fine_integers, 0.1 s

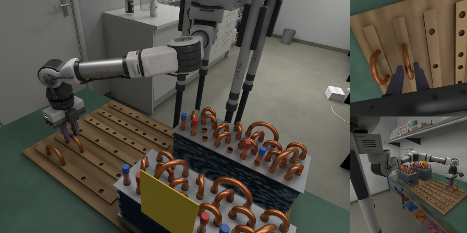R 814 -157 77, 0 0 -100, -100 -1 0, 22. Base. Camera 1113 415 596, -69 -41 -59, -55 83 7
81392,-15708,7688,-22318,22107,20,2240,0,0,0

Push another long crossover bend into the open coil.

81422,-15682,7472,-22315,22118,11,2240,5,-2,0
